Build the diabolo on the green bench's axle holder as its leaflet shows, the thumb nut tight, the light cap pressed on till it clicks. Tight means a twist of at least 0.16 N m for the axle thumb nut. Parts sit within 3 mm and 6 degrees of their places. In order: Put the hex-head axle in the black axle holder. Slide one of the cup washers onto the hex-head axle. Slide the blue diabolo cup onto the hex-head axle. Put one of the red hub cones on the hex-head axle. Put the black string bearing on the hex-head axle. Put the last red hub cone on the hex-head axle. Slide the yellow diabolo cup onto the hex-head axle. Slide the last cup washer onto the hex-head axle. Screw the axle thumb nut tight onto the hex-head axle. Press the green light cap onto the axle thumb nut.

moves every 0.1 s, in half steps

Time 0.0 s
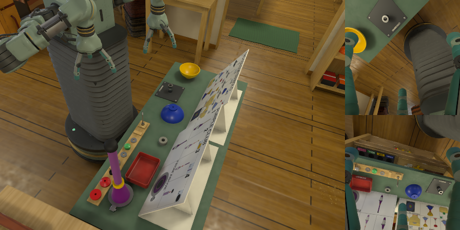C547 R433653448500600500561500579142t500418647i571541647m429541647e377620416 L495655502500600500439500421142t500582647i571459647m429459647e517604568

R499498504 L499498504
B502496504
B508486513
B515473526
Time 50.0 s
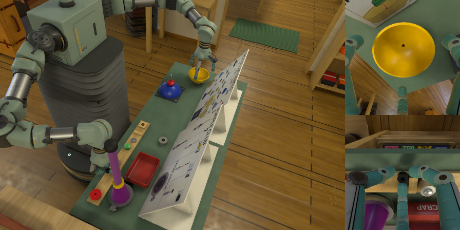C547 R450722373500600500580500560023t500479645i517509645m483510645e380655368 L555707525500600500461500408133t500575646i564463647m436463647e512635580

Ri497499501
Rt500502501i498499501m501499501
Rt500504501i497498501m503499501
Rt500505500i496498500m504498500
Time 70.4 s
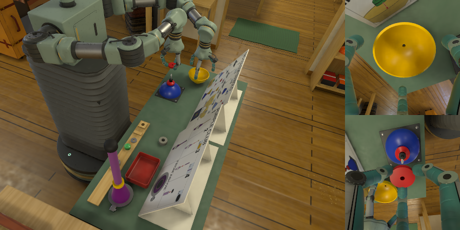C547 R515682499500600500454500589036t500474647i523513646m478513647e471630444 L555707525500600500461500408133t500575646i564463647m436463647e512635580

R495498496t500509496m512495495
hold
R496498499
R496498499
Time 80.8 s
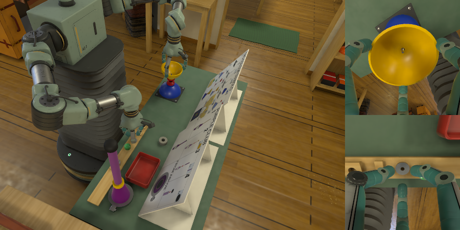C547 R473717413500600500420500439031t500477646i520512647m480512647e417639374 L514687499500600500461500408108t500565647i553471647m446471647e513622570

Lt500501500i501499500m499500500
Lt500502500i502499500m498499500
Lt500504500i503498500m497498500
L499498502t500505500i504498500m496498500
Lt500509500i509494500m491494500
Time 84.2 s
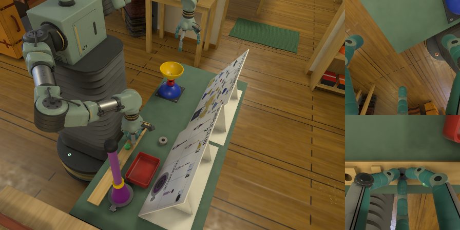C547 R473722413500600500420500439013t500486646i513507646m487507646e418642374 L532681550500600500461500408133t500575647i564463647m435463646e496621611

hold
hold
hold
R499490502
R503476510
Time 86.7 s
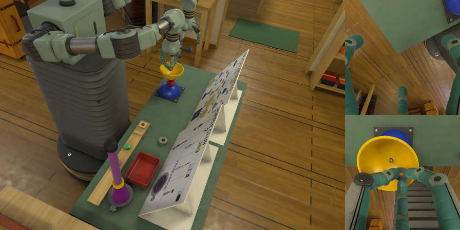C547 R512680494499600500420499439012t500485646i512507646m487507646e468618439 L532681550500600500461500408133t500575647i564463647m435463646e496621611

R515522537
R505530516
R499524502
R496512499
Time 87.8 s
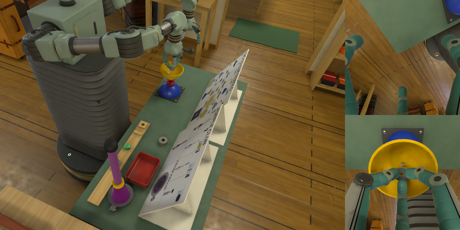C547 R514685499500600500420500439012t500485646i512507646m487507646e470622444 L532680550500600500461500408133t500575647i564463647m435463646e496621611

hold
hold
hold
R497512497
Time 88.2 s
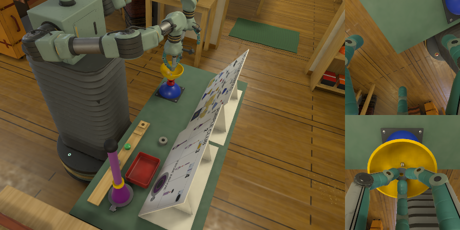C547 R514685499500600500420500439012t500485646i512507646m487507646e470622444 L532680550500600500461500408133t500575647i564463647m435463646e496621611

R497528497
R497532497
R497526497
R496516499
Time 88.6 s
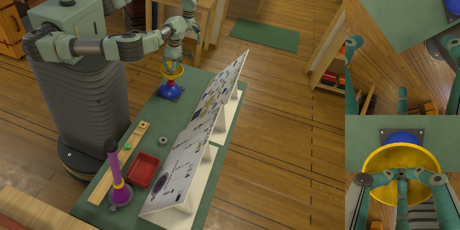C547 R514690498500600500420500440012t500485646i512507646m487507646e470625443 L532680550500600500461500408133t500575647i564463647m435463646e496621611

R496512499
R496510499
R496510499
hold
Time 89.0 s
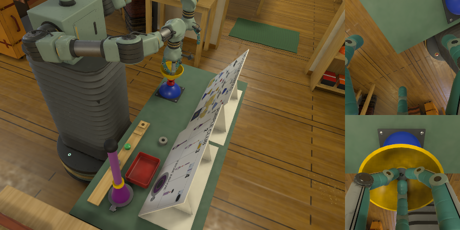C547 R514693498500600500420500439012t500485646i512507646m487507646e470627443 L532680550500600500461500408133t500575647i564463647m435463646e496621611

hold
hold
hold
R498506499
R498514499
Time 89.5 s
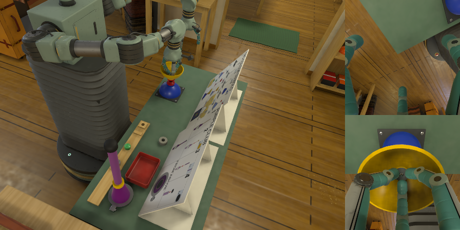C547 R514694498500600500420500439012t500485646i512507646m487507646e471627443 L532680550500600500461500408133t500575647i564463647m435463646e496621611

R496514499t500500499i499500499m501500499
Rt500496500i503502500m497502500
R496500499t500494501i506504501m494504501
Rt500494501i506504501
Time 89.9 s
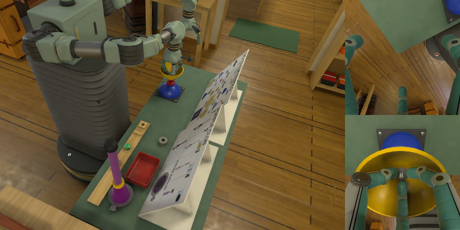C547 R514695498500600500420500439021t500481646i516509646m484509646e471629443 L532680550500600500461500408133t500575647i564463647m435463646e496621611

hold
hold
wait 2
R498468499
R498442499
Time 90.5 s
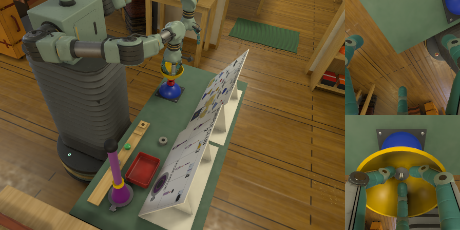C547 R514695498500600500420500439026t500479646i518511647m482511647e471628443 L532681550500600500461500408133t500575647i564463647m435463646e496621611

R498428499
R494436498
R491452489500498500500
R487466476500496500500
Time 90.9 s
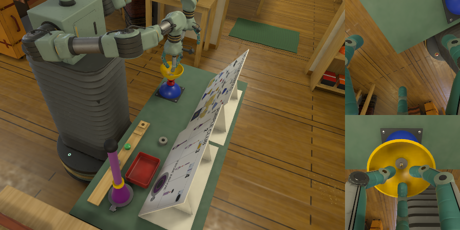C547 R514684498500600500421500439026t500479646i518511647m482511647e469621443 L532680550500600500461500408133t500575647i564463647m435463646e496621611

R478476454500494500500
R468482434500492500500t500499500i501500500e483494433
R457490411500490500500
R448500393500486500500m499501500
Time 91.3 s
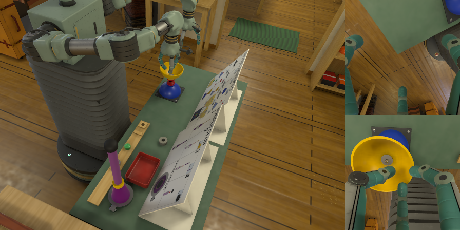C547 R510681488500600500423500436027t500478646i519511647m482511647e466618432 L532681550500600500461500408133t500575647i564463647m435463646e496621611

R443512383499486502500
R441522378499484502500
R440530380499484502500
R440534380500484500500t500499500i501501500m499500500
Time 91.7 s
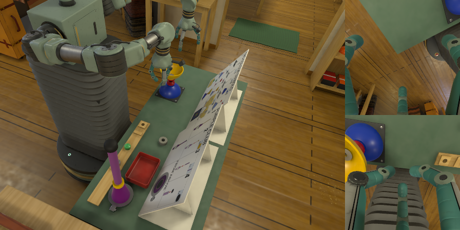C547 R500684468500600500430500429028t500478646i519511647m481511647e457619412 L532680550500600500461500408133t500575647i564463647m435463646e496621611

R440536380500486500500
R440536380500486500500t500499500
R440534380499484502500
R440534380499484502500t500499500m499501500
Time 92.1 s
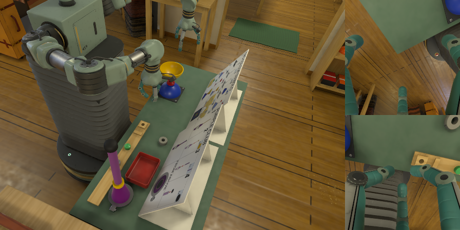C547 R490691447500600500436500423030t500477646i520512647m480511647e444622394 L532680550500600500461500408133t500575647i564463647m435463646e496621611

R442534380500484500500
R442536380500484500500i501501500
R442536380500484500500
R440536380499486502500
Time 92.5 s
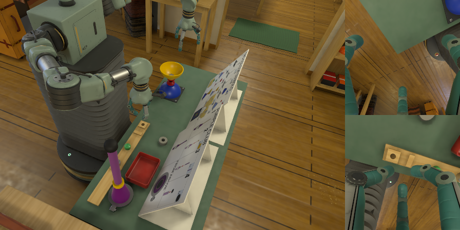C547 R480697426500600500444500417032t500476646i521512647m479512647e428626380 L532680550500600500461500408133t500575647i564463647m435463646e496621611

R440536380499486502500
R442534380500486500500t500499500i501500500m499500500
R441534382500484500500
R441534382500484500500
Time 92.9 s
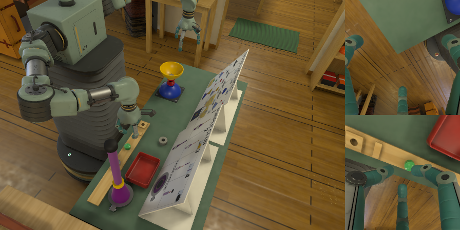C547 R471704405500600500452500412033t500475646i522512647m479512647e410629372 L532680550500600500461500408133t500575647i564463647m435463646e496621611

R444534387500486500500
R447532395498486499500
R456526413498488499500
R466518433
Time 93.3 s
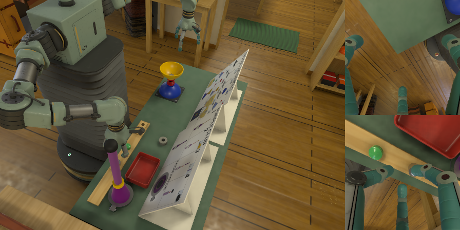C547 R462710387500600500460500409034t500475646i522512647m478512647e396632368 L532680550500600500461500408133t500575647i564463647m435463646e496621611

R480510459500496500500
hold
hold
hold
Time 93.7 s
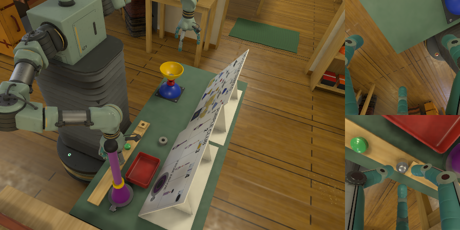C547 R459711381500600500461500408034t500475646i522512647m478512647e392633367 L532680550500600500461500408133t500575647i564463647m435463646e496621611

hold
R497496501
hold
R499496504
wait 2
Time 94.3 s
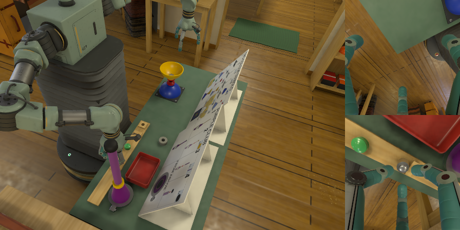C547 R459711382500600500461500408034t500475646i522512647m478512647e393633367 L532680550500600500461500408133t500575647i564463647m435463646e496621611

hold
hold
R498510499
R498526499
R498536499
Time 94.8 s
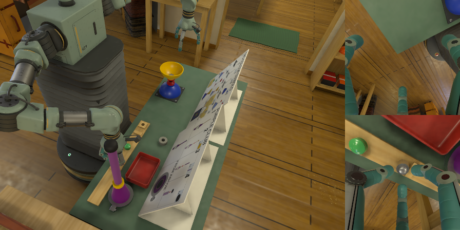C547 R459714382500600500461500408034t500475646i522512647m478512647e393634367 L532680550500600500461500408133t500575647i564463647m435463646e496621611

R498538499
R498532499
R497524501
R499514502
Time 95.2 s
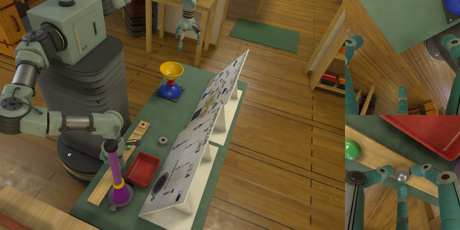C547 R459720381500600500461500408034t500475646i522512647m478512647e394637368 L532680550500600500461500408133t500575647i564463647m435463646e496621611

hold
hold
hold
R497498501t500504500i496498500m505498500
Rt500505500i495497500m505497500
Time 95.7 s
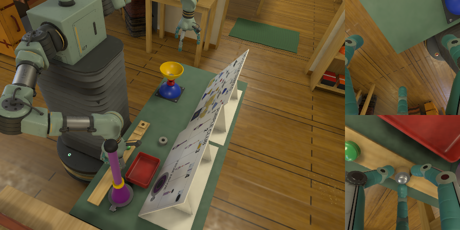C547 R459720381500600500461500408030t500477646i520512647m480511647e394637368 L532680550500600500461500408133t500575647i564463647m435463646e496621611

Rt500505500i495497500m505497500
Rt500505500i495497499m505497499
Rt500505500i495497499m505497499
Rt500501500i498499499m502499499
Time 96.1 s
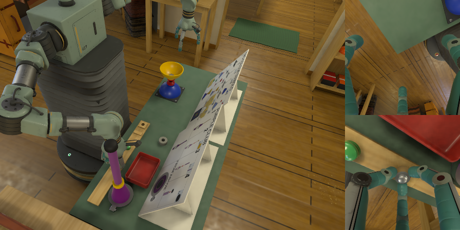C547 R459720382500600500461500408021t500481647i517509647m484509647e394637368 L532680550500600500461500408133t500575647i564463647m435463646e496621611

Rt500503498i494497497m506497497
Rt500506496i490495495m510494495
Rt500509496i488493494m512493494
hold
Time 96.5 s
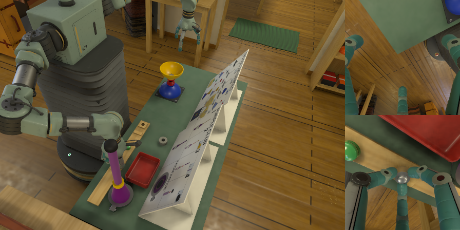C547 R459720381500600500461500408020t500482646i516509646m485508646e394637368 L532680550500600500461500408133t500575647i564463647m435463646e496621611

Ri489494495
Rm511494495
hold
hold
R501486504500498500500
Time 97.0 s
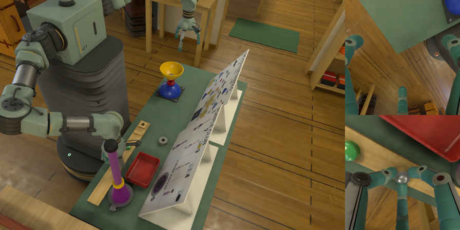C547 R459720381500600500461500408020t500482646i516509646m485508647e394637368 L532680550500600500461500408133t500575647i564463647m435463646e496621611

R503476510500496500500
R510466527498488499500
R519464544500480500500
R531460570500470500500
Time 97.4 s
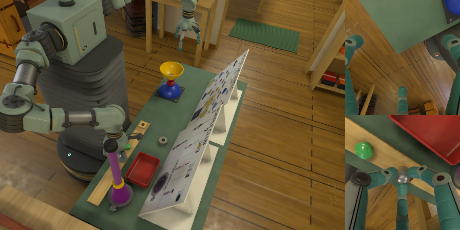C547 R462715386500600500469500405020t500482646i516509646m485508647e396635368 L532680550500600500461500408133t500575647i564463647m435463646e496621611

R540460588500464500500
R545458602500460500500
R548456607500456500500
R548456612500456500500
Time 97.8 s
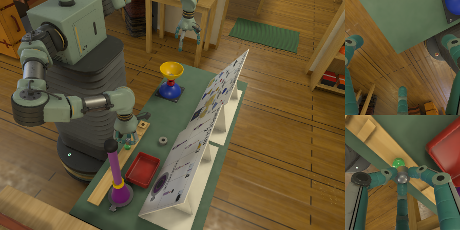C547 R470708404500600500493500400020t500482646i516509646m485508647e408631371 L532680550500600500461500408133t500575647i564463647m435463646e496621611

R550456612500456500500
R550456612500456500500
R550456612500456500500
R550456612502456501500
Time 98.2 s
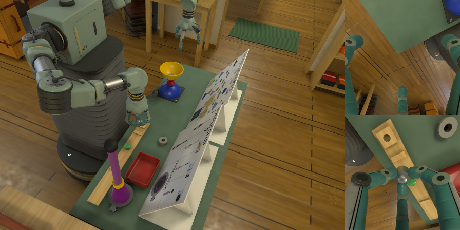C547 R479701423500600499519499402020t500482646i516509646m485508647e424626378 L532680550500600500461500408133t500575647i564463647m435463646e496621611

R551456611502456501500
R549456610502456501500
R549456610500456500500
R549456610501456498500
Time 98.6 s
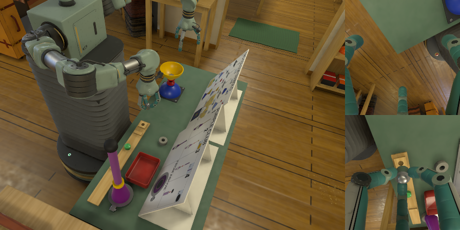C547 R488694443499600500545500410020t500482646i516509646m485508647e440621390 L532680550500600500461500408133t500575647i564463647m435463646e496621611

R548456612501456498500
R548456612501456498500
R548456612500454500500
R549456610500456500500
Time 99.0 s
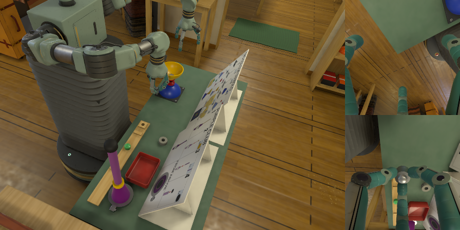C547 R497687462500600499567500426020t500482646i516509646m485508647e453615406 L532680550500600500461500408133t500575647i564463647m435463646e496621611

R551456611500456500500
R549458610503456499500
R547462609503456499500
R548470607501456498500
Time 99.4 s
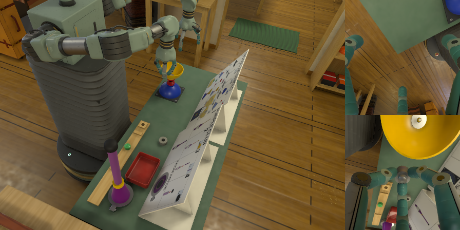C547 R506680481499600500584500446020t500482646i516509646m485508647e462611424 L532680550500600500461500408133t500575647i564463647m435463646e496621611

R545480602501458498500
R539492590501464498500i490493495m511495495
R531502574500470500500
R519514549500478500500
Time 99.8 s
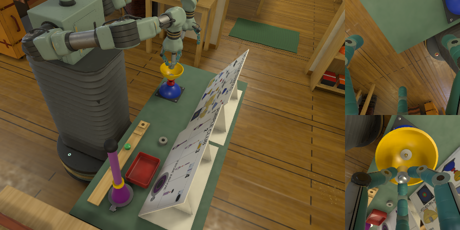C547 R513679497499600500594501465020t500482646i516508646m485509647e467611442 L532681550500600500461500408133t500575647i564463647m435463646e496621611

R512520527501486498500
R503516510
R499508502
hold
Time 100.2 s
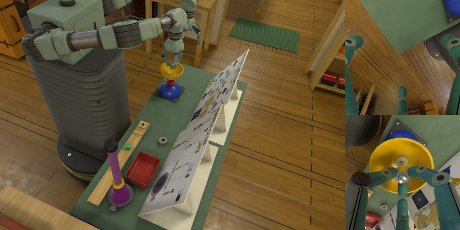C547 R515682499500600500595500469020t500482646i516508646m485509647e468613446 L532680550500600500461500408133t500575647i564463647m435463646e496621610

hold
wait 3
R497498497
R495498496
hold
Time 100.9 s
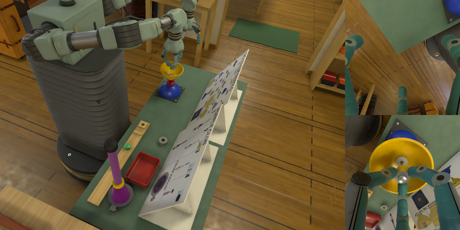C547 R514682499500600500595500469020t500482646i516508646m485509647e468614446 L532680550500600500461500408133t500575647i564463647m435463646e496621611

hold
Ri489494495m510494495
hold
hold
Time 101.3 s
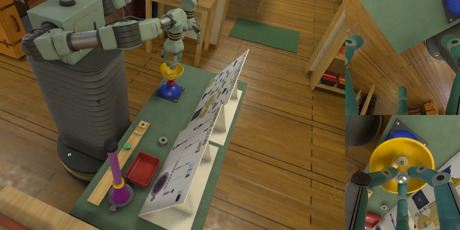C547 R514682499500600500595500469020t500482646i516509646m485509647e468614446 L532680550500600500461500408133t500575647i564463647m435463646e496621611

R496514499t500511495i485492492m514491492
R497532497t500512494i484491491m515491491
R497540497
R497534497i484491491
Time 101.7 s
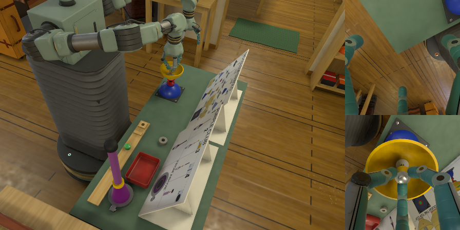C547 R514687499500600500595500469019t500482646i516509646m485508646e469616445 L532680550500600500461500408133t500575647i564463647m435463646e496621611

R496522499
R496514499
R496510499
R496510499
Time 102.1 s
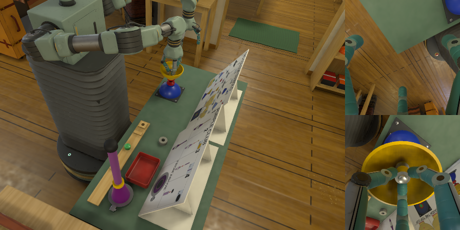C547 R514691499500600500595500469019t500482646i516509646m485508646e469619445 L532680550500600500461500408133t500575647i564463647m435463646e496621611

R496510499
R496508499
R496504499
hold
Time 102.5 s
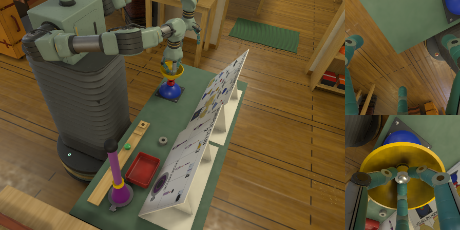C547 R514692499500600500595500469019t500482646i516509646m485508646e470620445 L532680550500600500461500408133t500575647i564463647m435463646e496621611

hold
hold
R498498499500514500500
R498498499500536500500
R496498499500572500500
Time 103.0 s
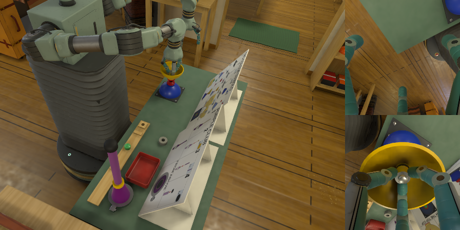C547 R514692499500600500590500457019t500482646i516509646m485508646e470620445 L532680550500600500461500408133t500575647i564463647m435463646e496621611

R496498499500606500500
R496498499500626500500
R496498499500636500500
R498498499500638500500
